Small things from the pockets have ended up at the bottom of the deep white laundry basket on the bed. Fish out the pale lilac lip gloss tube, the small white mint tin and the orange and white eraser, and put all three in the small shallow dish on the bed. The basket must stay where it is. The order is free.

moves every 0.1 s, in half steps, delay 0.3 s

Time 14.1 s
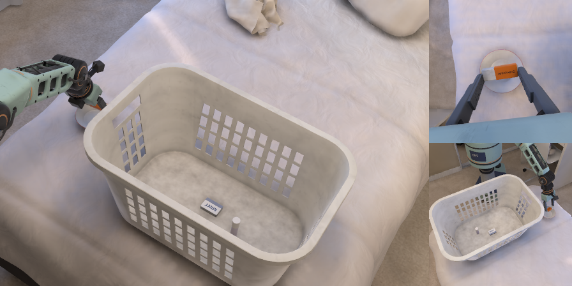C552 R444841548516591537592500461061e405740448

R497556501
R498550499
R498540499
R500528500
R500518500
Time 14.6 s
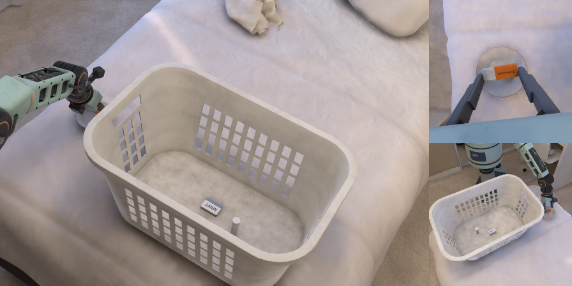C552 R443848548516591537592500461061e405746448

hold
R500504500
R498502499
hold
hold
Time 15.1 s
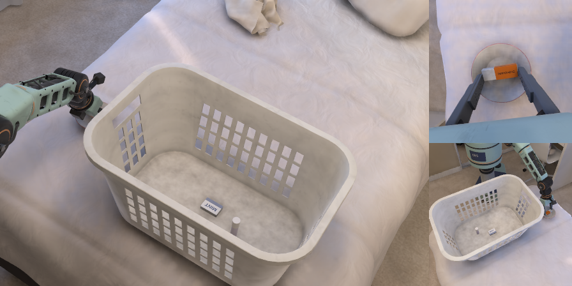C552 R444853548516591537592500461061e404752448

hold
R500498500500500500510
R500498500500500500505
hold
hold
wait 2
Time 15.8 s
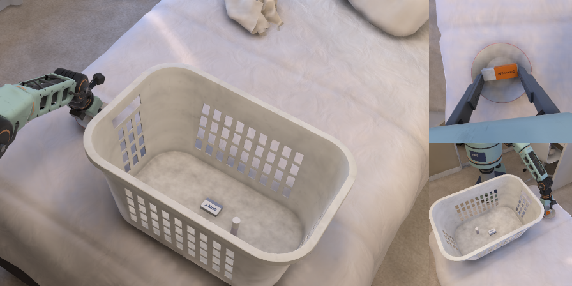C552 R443853548516591537592500461062e404752448

hold
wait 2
R501486498
R501466498
R500436500
R500408500
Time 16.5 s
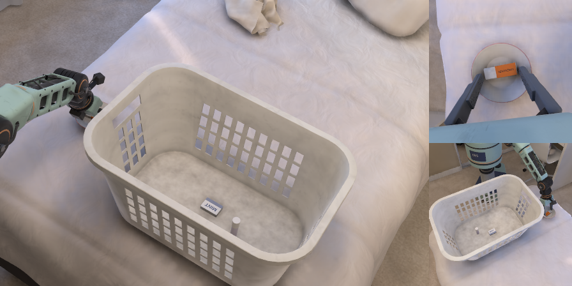C552 R443853548516591537592500461066e404752448

R501384498
R502364496
R506354494497502501500
R507348492497502501514
R511348488496504503500
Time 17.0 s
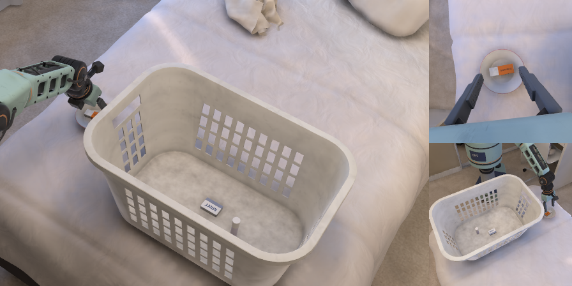C552 R444840548516591538592500461066e405741448

R516348484496504503500
R523348479495506502500
R532352472
R541358463495506502500
R552366451495506502500
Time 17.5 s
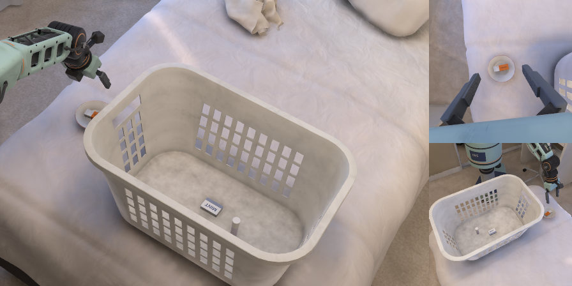C552 R445812546516592536591500459080e405720444

R568382439495506502500
R583398427495506502500
R595422418495506502500
R606444407495508502500
R610466403495508502500
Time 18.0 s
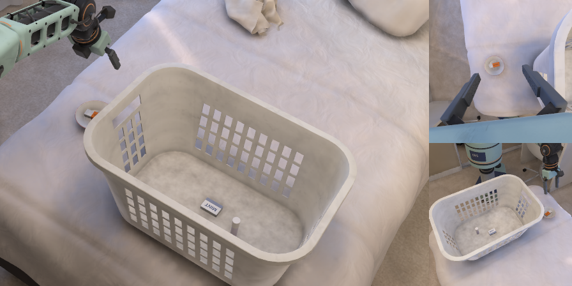C552 R454787538517593532590499456080e407704437

R615484399493508501500
R617498400493506501500
R615514399493506501500
R614528401495506502500
R611540401495506502500
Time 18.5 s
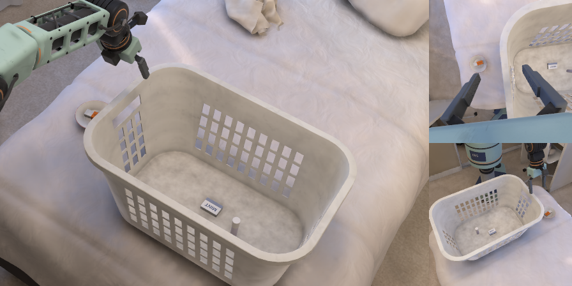C552 R474778521517594528587499452080e415697427

R609552405496506500500
R605562409496506500500
R600574413497506501500
R595586418497504501500
R588596423497504501500
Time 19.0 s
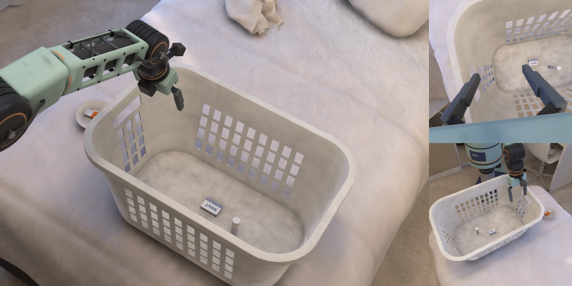C552 R495784503518595524586497448080e426699419

R583606427
R574616436
R566624443
R556630451
R548634458
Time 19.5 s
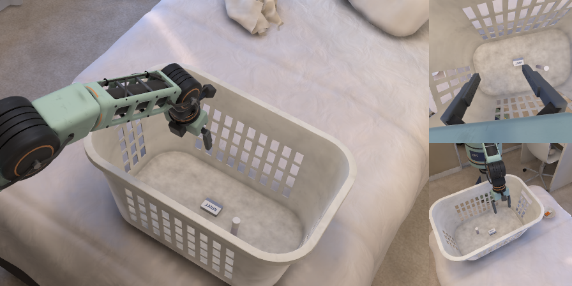C552 R512801488517596522584497446080e437709414

R536632467
R527622476
R516604484
R509586491
R505562496
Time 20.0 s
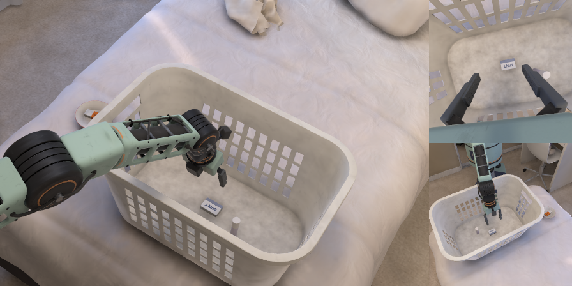C552 R522825479517596522584497446080e445727411

R501544498
hold
hold
R500502500
hold
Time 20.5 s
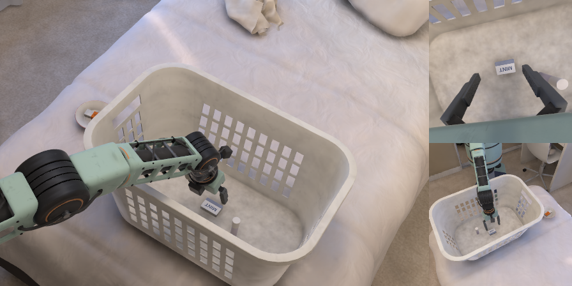C552 R524840478518596522584497446080e447740411

hold
R498514499
R498530499
R498548499
R498556499500498500500
R498554499
R498548499
